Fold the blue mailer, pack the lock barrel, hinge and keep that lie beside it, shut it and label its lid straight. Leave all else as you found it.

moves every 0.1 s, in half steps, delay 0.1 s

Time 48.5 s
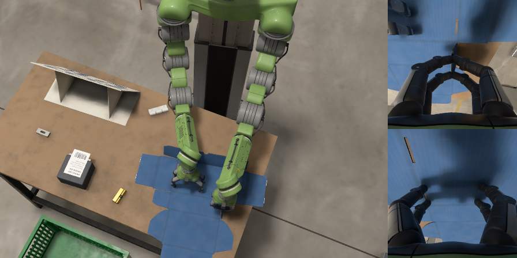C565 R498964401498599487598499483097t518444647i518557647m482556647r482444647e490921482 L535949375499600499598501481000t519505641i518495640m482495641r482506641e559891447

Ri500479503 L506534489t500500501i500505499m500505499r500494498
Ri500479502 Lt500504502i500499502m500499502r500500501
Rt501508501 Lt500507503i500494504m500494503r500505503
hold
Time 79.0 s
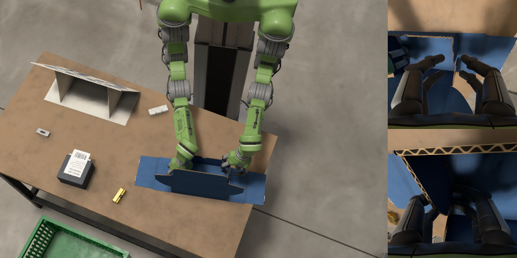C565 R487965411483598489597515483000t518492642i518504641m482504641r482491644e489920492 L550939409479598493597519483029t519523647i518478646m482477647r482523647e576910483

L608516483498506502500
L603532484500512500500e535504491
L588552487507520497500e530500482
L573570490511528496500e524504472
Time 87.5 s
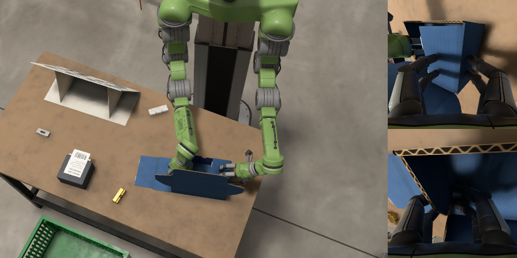C565 R487965411483598489597515483000t518491643i518504641m482504641r482491644e489920493 L538949404440580503579560488054t518535647i518465647m482465647r482534647e579911479

L492524500492500458500t500494499
L492526500494500460500t500494499i500510498m500506499
L492528500494500460500i500507499m500503500r500496500
L494528501494500460500e469510500
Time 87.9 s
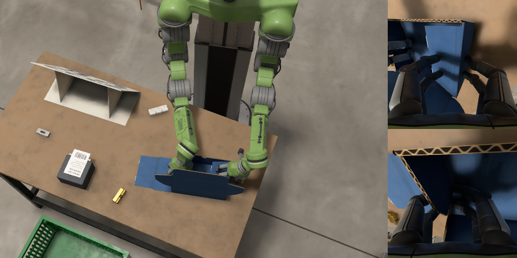C565 R487965411483598489597515483000t518491643i518504641m482504641r482491644e489920493 L538953404464593498593535486041t518529645i518472645m482474645r482528645e573910479

Re498524518 L497530504495500462500i500502500r500496500e474514499
L503534505499500467500t500498500i500501501
L504534501498500469500
L505532497498500471500t500495500i500507499m500505499r500493499
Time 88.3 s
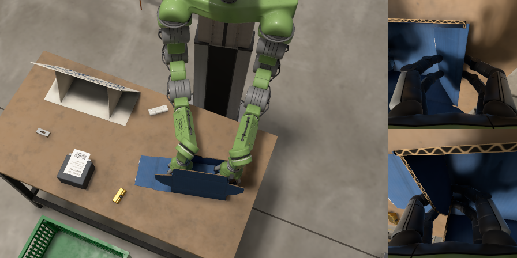C565 R487965411483598489597515483000t518492642i518504641m482504641r482491644e489920493 L538958405488599496598511485038t518527645i518473645m482474645r482526645e568912478

L505522495498500479500
L505508497498500487500t500495500i500508499m500506499r500494499
L502502498t500495499i500508499m500507499r500493499
L502500498499500496500t500494499i500509499m500508499r500492499
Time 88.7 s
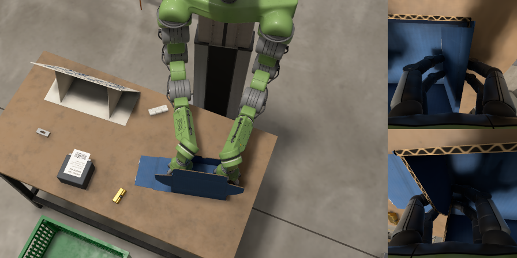C565 R487965411483598489597515483000t518492642i518504641m482504641r482491644e489920493 L539962404501600495599498485027t518522645i518479645m482479645r482521645e566913478

L502502498499500494500t500494499i500511498m500509498r500490498
L504502499499500494500t500494499i500512497m500510498r500489497
L504502499499500496500t500493498i500513496m500511497r500488496
L504502499499500496500t500493497i500514495m500512496r500487495
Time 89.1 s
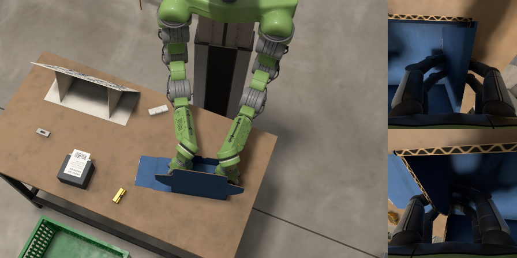C565 R487965411483598489597515483000t518492642i518504641m482504641r482491644e489920493 L539962404504600494599495485023t518519645i518480645m482481645r482519645e566913478

L504502499499500494500t500492497i500515495m500513495r500486495
L507502497499500494500t500491497i500516494m500515495r500485494
L507502497499500494500i500517494m500515495r500484494
Lt500490496i500519493m500517494r500483493
